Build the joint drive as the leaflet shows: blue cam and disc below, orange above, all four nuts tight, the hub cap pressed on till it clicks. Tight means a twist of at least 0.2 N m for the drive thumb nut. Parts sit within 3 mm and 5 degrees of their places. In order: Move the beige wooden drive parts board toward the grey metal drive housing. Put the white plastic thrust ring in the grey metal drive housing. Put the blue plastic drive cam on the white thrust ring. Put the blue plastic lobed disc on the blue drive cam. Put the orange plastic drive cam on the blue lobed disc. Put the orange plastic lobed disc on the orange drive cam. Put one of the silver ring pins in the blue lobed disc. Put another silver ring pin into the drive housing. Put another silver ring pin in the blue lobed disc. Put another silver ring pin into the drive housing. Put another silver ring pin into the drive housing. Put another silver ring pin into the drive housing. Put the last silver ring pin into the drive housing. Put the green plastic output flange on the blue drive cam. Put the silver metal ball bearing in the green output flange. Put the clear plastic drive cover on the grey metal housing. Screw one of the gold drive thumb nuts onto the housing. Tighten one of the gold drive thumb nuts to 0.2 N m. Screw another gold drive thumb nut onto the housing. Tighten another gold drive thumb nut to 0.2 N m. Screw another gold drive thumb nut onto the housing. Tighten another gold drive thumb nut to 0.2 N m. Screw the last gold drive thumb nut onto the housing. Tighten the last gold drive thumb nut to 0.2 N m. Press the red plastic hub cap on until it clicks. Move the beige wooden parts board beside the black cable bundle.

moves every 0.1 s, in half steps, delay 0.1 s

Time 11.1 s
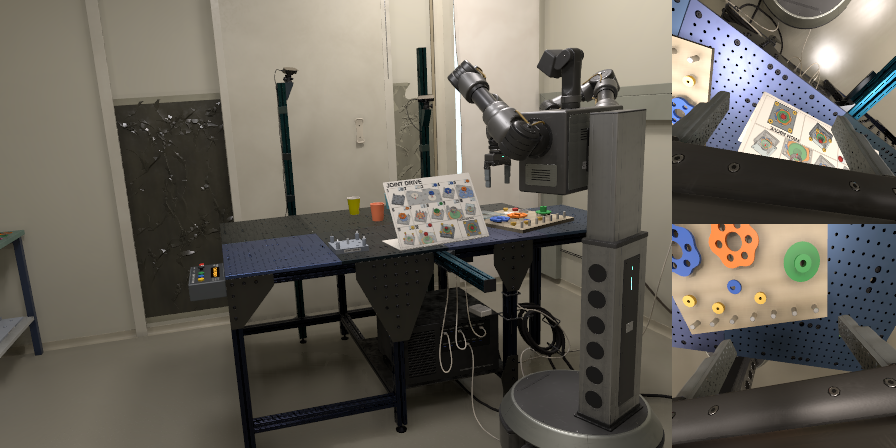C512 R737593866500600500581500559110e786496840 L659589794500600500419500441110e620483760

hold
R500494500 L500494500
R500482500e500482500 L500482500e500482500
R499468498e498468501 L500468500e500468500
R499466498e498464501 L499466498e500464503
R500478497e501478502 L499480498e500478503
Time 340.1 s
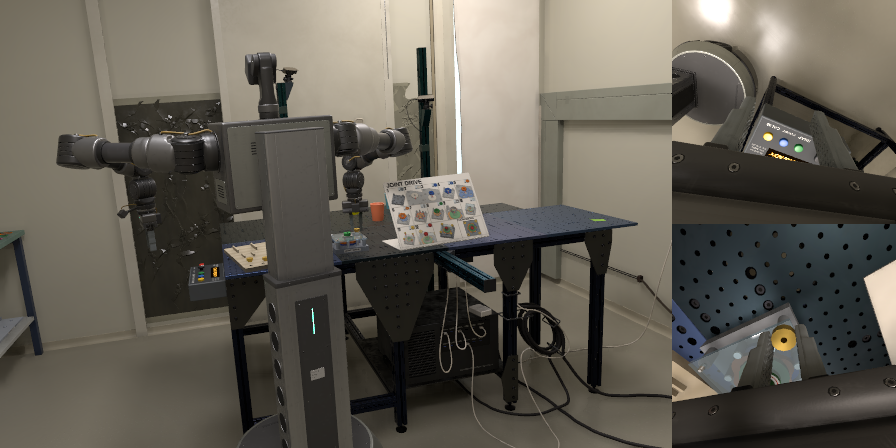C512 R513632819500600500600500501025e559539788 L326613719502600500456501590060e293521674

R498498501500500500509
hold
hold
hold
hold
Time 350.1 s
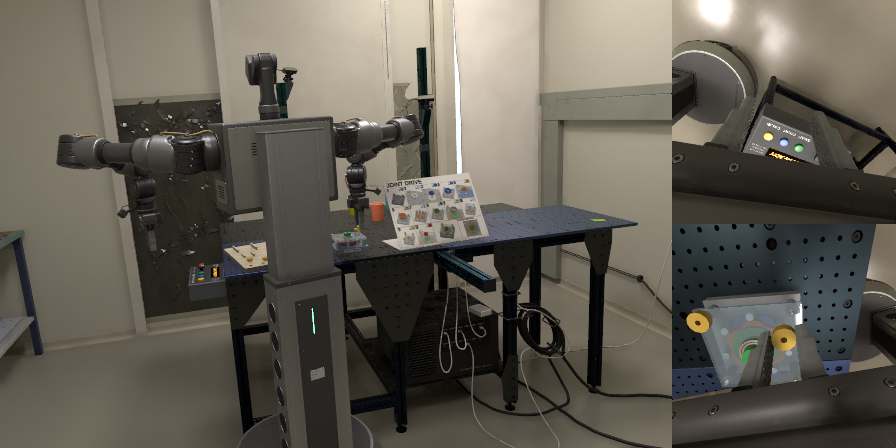C512 R517624793500600500541500409024e569527780 L326613719502600500456501590060e293521674

R506522498500494500500
hold
hold
hold
hold
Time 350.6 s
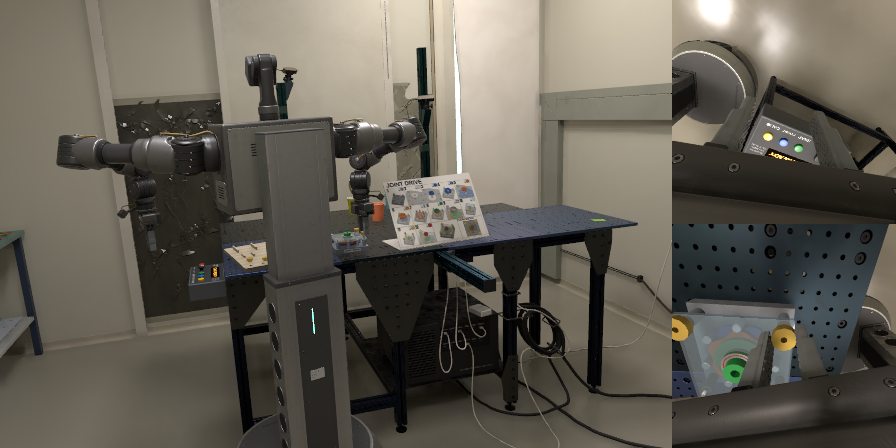C512 R520629791500600500549500413024e570530778 L326613719502600500456501590060e293522673

R500504500
R501508502
R501510502
R500510500
hold
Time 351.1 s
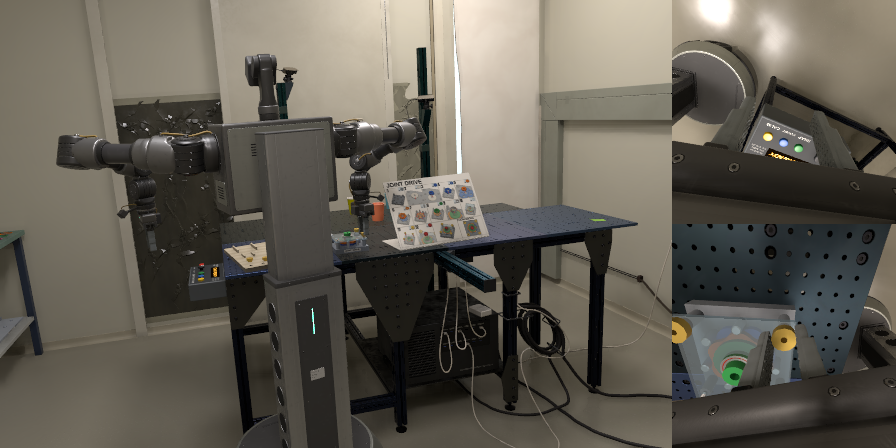C512 R520631792500600500549500413025e570531779 L326613719502600500456501590060e293522673

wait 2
R500502500
R500498500
R500494500
R500492500
hold
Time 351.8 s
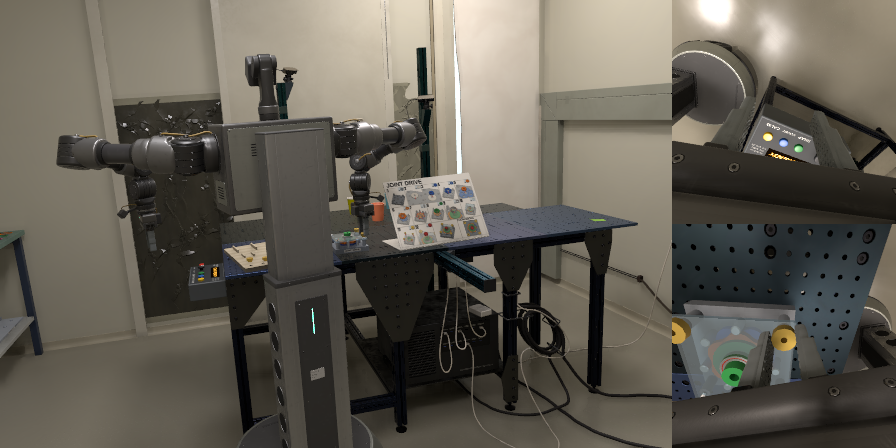C512 R520631792500600500549500413024e570531779 L326614719502600500456501590060e293522673

hold
R500492500501500502500
R500500500
R500504500
hold
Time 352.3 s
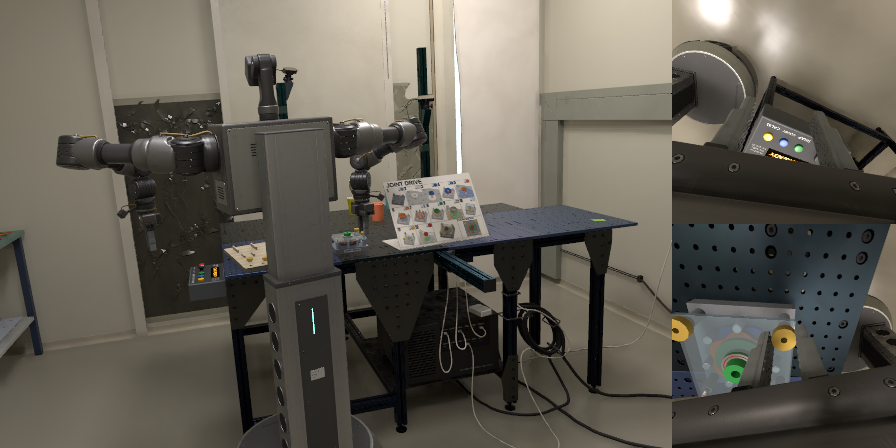C512 R520630792500600501549501413024e571530778 L326613719502600500456501590060e293522673

hold
hold
R500494500
R500490500
R500490500
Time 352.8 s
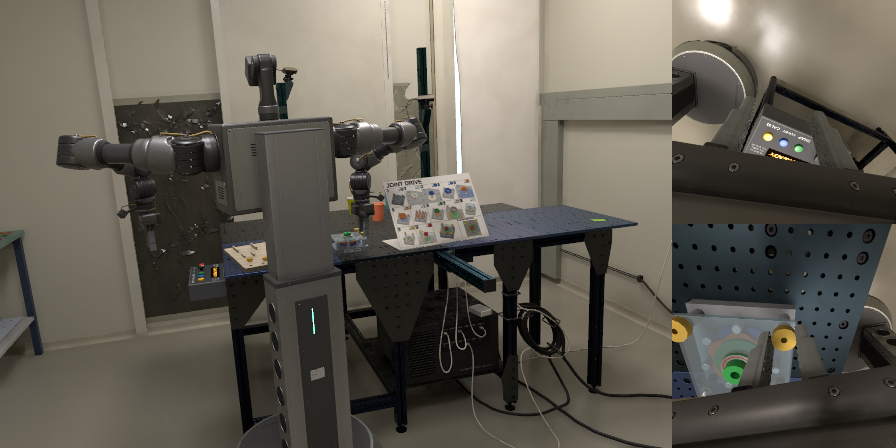C512 R520630792500600500549501413024e571530778 L326613719502600500456501590060e293522673

R502492499
hold
hold
hold
R498502501
R498506501497500500500
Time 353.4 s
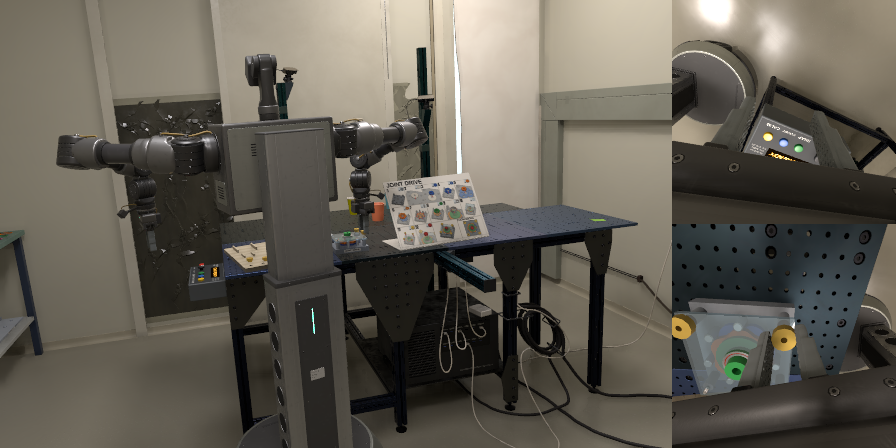C512 R520628792500600500549501413024e571530777 L326613719502600500456501590060e293522673

R500508500
R500508500
R499508498
R499508498
hold
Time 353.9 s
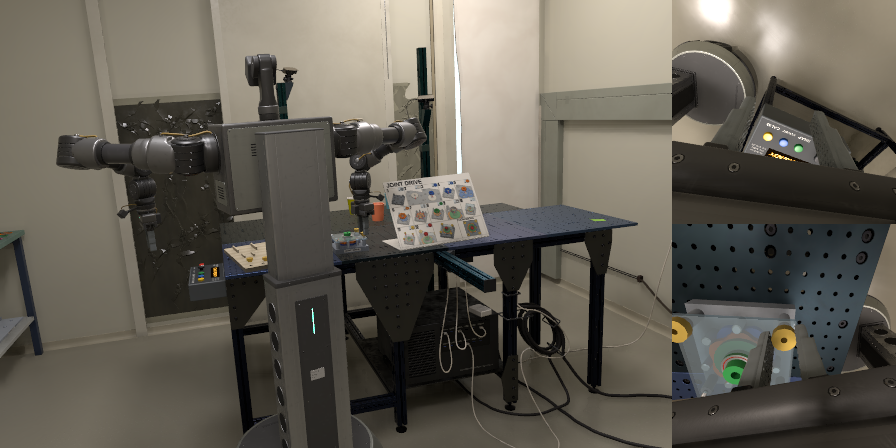C512 R520630792500600499549499413024e570531779 L326613719502600500456501590060e293522673

R500502500
hold
hold
R500502500500546500500
R500502500500592500500
R500502500500612500500e502500499
